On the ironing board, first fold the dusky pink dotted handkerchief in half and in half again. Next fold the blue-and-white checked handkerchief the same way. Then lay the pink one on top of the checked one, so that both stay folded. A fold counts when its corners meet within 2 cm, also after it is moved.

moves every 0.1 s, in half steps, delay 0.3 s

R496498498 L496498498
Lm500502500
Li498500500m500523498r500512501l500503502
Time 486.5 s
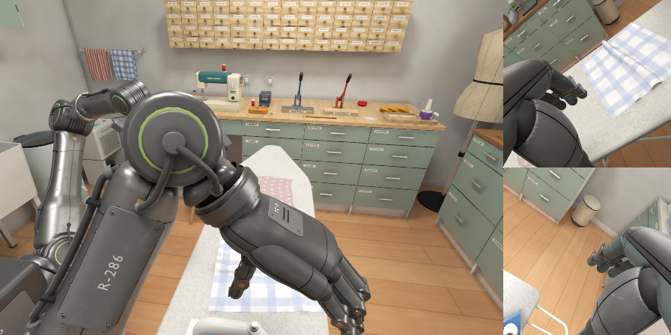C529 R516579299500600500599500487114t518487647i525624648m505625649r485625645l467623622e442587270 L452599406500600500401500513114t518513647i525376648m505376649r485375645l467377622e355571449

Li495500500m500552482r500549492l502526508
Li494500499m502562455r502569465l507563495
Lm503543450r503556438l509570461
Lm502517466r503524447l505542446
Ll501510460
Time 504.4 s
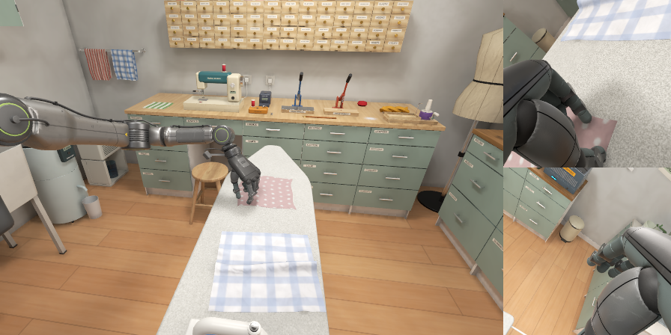C529 R516479299500600500599500487114t518487647i525624648m505625649r485625645l467623622e442487270 L496646447500600500424500565020t518471648i518418649m507448589r488452579l475454571e394593467

hold
hold
Li500499500
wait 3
L498504499500500500500t500497500i500504500
L498506499499500497500t500495500i500505500
Li500505500
L496506500t500496500i500506500
Lt500496500i500506500
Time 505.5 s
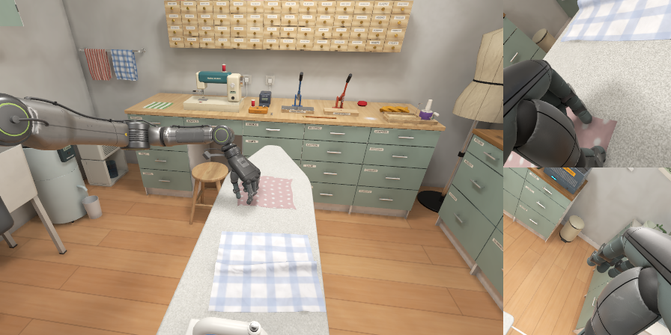C529 R516479299500600500599500487114t518487647i525624648m505625649r485625645l467623622e442487270 L496646446501600500424501565018t518469648i518419649m507448588r488452579l475454571e394593467

Lt500495500i501507500
Lt500494500i501508500
Lt500494500i501509499
Lt500495500i501510499
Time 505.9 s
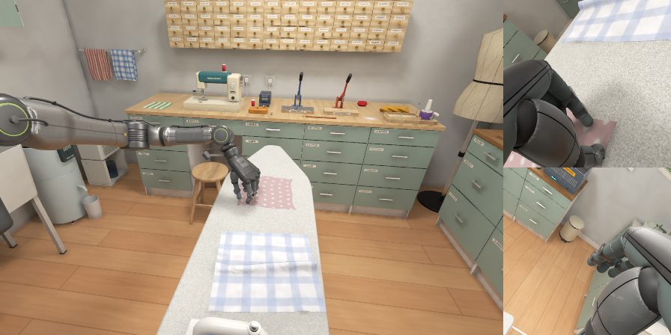C529 R516479299500600500599500487114t518487647i525624648m505625649r485625645l467623622e442487270 L496646446502600500424502565014t518467648i518424650m507448588r488452579l475454571e393593468

Lt500495500i501510499
Lt500494500i501509499
Lt500494499i501510498
Lt500493500i501509498
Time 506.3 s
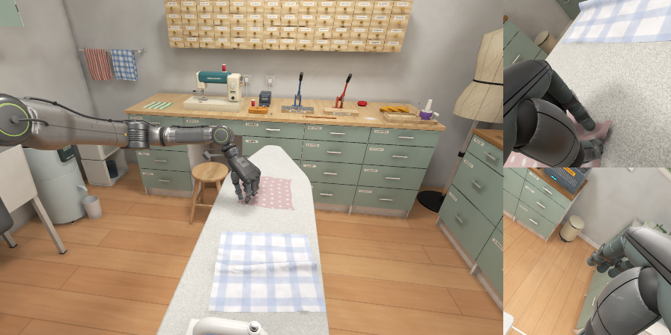C529 R516479299500600500599500487114t518487647i525624648m505625649r485625645l467623622e442487270 L496646446502600499424502565004t518461648i519431651m507448588r488452579l475454571e393593468

Lt500494500i501505499
Lt500494500
L498508499t500495499i500502500
L498504499t500490497i501508497m500500499r500500499l500500499
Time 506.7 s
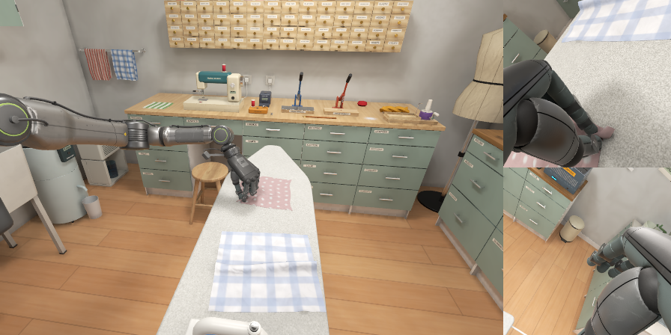C529 R515479300500600500599500487114t518487647i525624648m505625649r485625645l467623622e442487270 L495646447501600500424501565000t518456649i520438650m507448588r488452579l475454571e393593468

L498500499t501484495i502514495m500500496r500500496l500500497
L498494499t501481494i503517494l501500497
L499488497m500500496r500500496l501499497
L497478497m500500496r500500497l501499497
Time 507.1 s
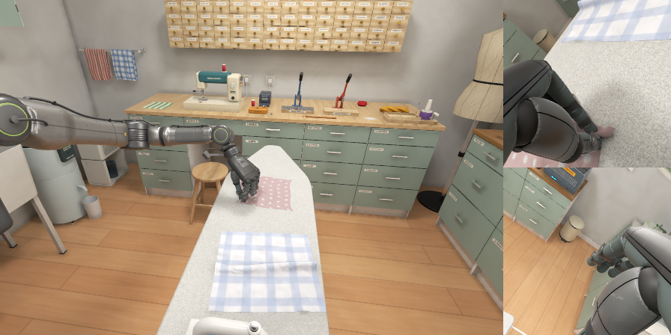C529 R516479299500600500599500487114t518487647i525624648m505625649r485625645l467623622e442487270 L495646447501600500424501565000t518455649i520438650m507448588r488452578l475454570e393593468

L497468497m500500496r500500497l501499497
L496464498m500500496r500500497l500500497
L496468498m500500496r500499497l500500497
L496476498m500500496r500499497
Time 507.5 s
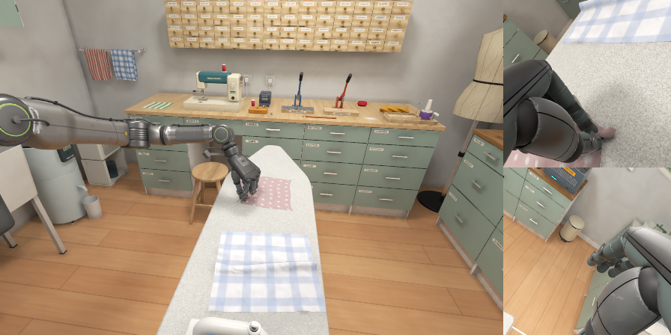C529 R516479299500600500599500487114t518487647i525624648m505625649r485625645l467623622e442487270 L496645446501600500424501565000t518455649i520439649m507448582r488452573l475453566e393592468

Lr500499497l500499498
Lm500499498
Lr499499498l500499499
Lm500498498r499498499l500499499
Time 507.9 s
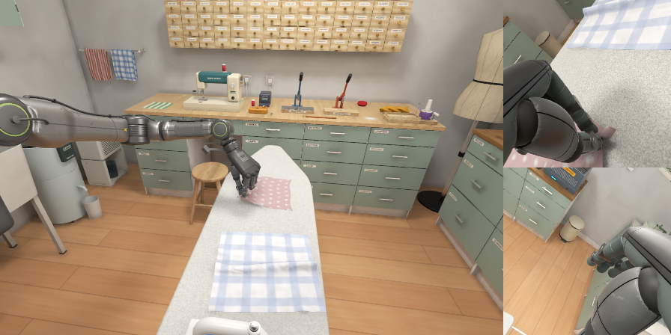C529 R516479299500600500599500487114t518487647i525624648m505625649r485625645l467623622e442487270 L496640446502600500424501565000t518455649i520439649m507448577r489451569l475453563e393589470

Lm500499499r499498499l500499499
L501496498500498500500
L510490498500488500500r500499499
L519484496500474500500
L529478493499462502500
L536474492502454501500
